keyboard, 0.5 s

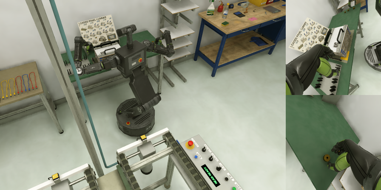R 175 1540 2323, 1 100 1, -81 0 58, 45, tips 15 19 124, 21 77 125, 4 79 125, -13 78 122, -27 80 109. L -560 1277 1823, 0 100 0, -39 0 -92, 50, tips 15 -15 124, 21 -79 125, 4 -79 125, -13 -80 121, -28 -81 110. Base. Camera 2442, -1 73 68, 100 1 0

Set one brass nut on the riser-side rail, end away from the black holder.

R> a1 f39 s3 thumb -1 -8 0 index 1 3 0 L> x1
